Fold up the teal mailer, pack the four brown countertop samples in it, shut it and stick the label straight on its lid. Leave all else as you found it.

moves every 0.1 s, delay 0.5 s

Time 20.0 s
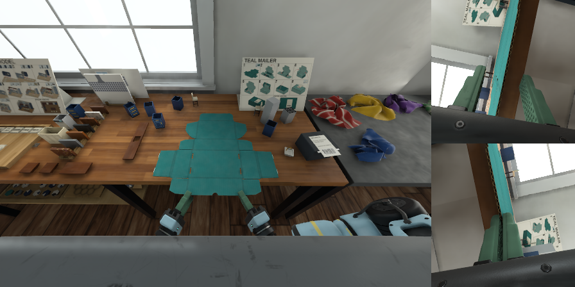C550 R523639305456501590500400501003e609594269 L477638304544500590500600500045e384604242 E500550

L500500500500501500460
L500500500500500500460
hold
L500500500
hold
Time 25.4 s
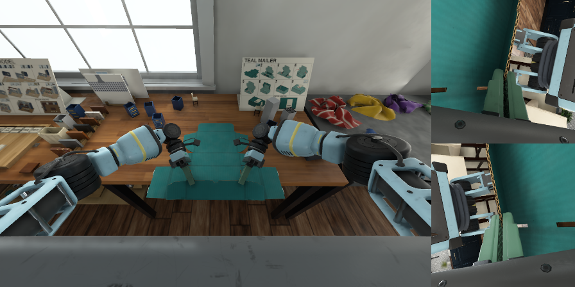C550 R523630310455548424500585553003e589569297 L478631309544548425500416446003e411581290 E500550

hold
hold
hold
hold
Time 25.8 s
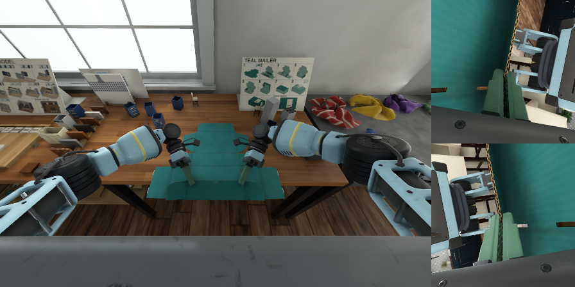C550 R523630310455548424500585553003e589569297 L478631309544548425500416446003e410581290 E500550

hold
hold
hold
L499500500
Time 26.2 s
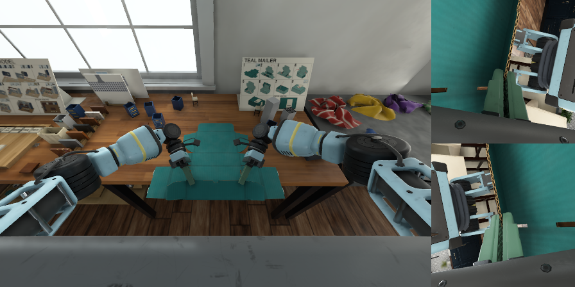C550 R523630310455548424500585553003e589569297 L478631309544548425500416446003e410581290 E500550

hold
hold
hold
hold
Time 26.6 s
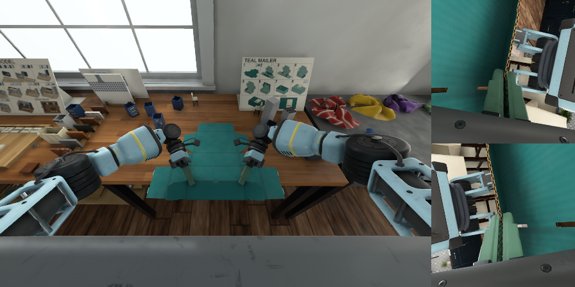C550 R523630310455548424500585553003e589569297 L478631309544548425500416446003e410581290 E500550

hold
hold
hold
hold
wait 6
